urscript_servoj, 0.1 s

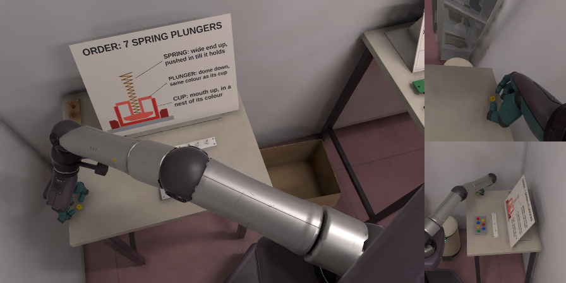R joints -61 81 -6 29 -135 -75 77, 299 632 9, 0 0 -100, -85 52 0, 12, tips 18 28 107, 17 66 108, 6 43 74, -10 40 66, -22 39 59. Torso joints 647. Base. Camera -7 271 898, 47 -3 -88, -10 -100 -2
servoj([-1.0667, 1.4169, -0.1082, 0.4984, -2.3560, -1.3003, 1.3512])
rq_move(224)
set_thumb([0.018, 0.028, 0.107])
set_index([0.017, 0.066, 0.108])
set_middle([0.006, 0.043, 0.074])
set_ring([-0.010, 0.040, 0.066])
set_little([-0.022, 0.039, 0.059])
set_torso([0.647])
set_base([0.000, 0.000, 0.0000])

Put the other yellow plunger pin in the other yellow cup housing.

servoj([-1.0658, 1.4416, -0.1087, 0.4603, -2.3597, -1.3205, 1.3495])
rq_move(237)
set_thumb([0.018, 0.033, 0.107])
set_index([0.018, 0.060, 0.108])
set_little([-0.021, 0.039, 0.060])
